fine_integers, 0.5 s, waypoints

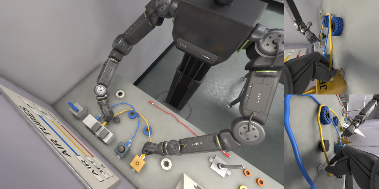R 583 -233 44, 65 4 -76, -5 100 0, 0, tips 16 33 105, 14 49 107, 6 38 53, -9 36 47, -19 35 43. L 586 71 37, 70 -4 -71, 6 100 0, 0, tips 17 -38 102, 14 -45 104, 6 -38 52, -8 -36 47, -18 -35 43. Base. Camera 621 88 851, -35 -29 -89, -61 79 -1
58272,-23315,4429,-628,24261,301,0,1554,3284,10472,1448,4863,10684,553,3773,5289,-880,3640,4735,-1853,3515,4301,58596,7087,3700,775,23656,-264,0,1746,-3849,10206,1395,-4465,10391,588,-3817,5236,-834,-3632,4724,-1835,-3501,4309,0,0,0

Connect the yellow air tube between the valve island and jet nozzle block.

59209,-23526,4338,-530,24175,246,0,1437,5228,9679,1721,2595,9737,550,3776,5297,-895,3612,4754,-1824,3516,4299,59422,7264,4074,656,23625,-197,0,1650,-4373,9997,1556,-3800,10144,585,-3815,5219,-841,-3650,4720,-1806,-3505,4344,26,0,4
